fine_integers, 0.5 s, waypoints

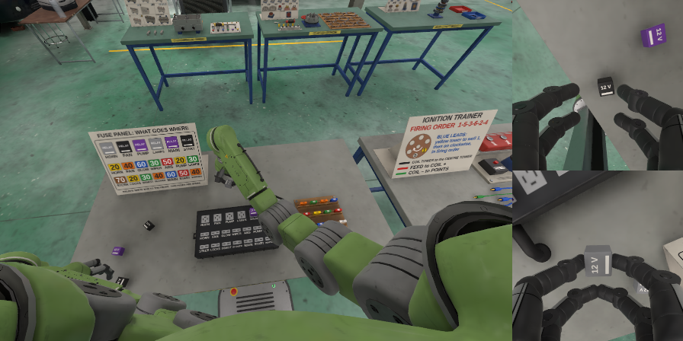R 530 51 113, 1 0 -100, 40 92 1, 21, tips 19 -18 146, 18 20 146, -18 5 142, -18 -5 142. L 194 480 119, 0 -1 -100, 87 -50 0, 40, tips 18 28 146, 18 -28 146, -18 -28 146, -18 28 146. Base. Head -7 56. Camera 104 -7 799, 55 -7 -83, -12 -99 0
52982,5133,11268,6361,30671,91,2127,1855,-1751,14637,1842,1976,14642,-1842,461,14220,-1842,-537,14202,19404,48003,11938,27151,15671,-38,4006,1842,2825,14639,1842,-2781,14630,-1842,-2781,14630,-1842,2782,14628,0,0,0,-1208,9764

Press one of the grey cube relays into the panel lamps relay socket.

47571,5135,11630,-8833,30098,-23,681,1854,924,13282,1842,-1829,12638,-1842,-1835,12818,-1842,1741,12810,19402,47997,11942,27157,15674,-26,4019,1842,2803,14634,1842,-2850,14633,-1842,-2850,14632,-1842,2752,14631,2,0,-1,-1213,9763
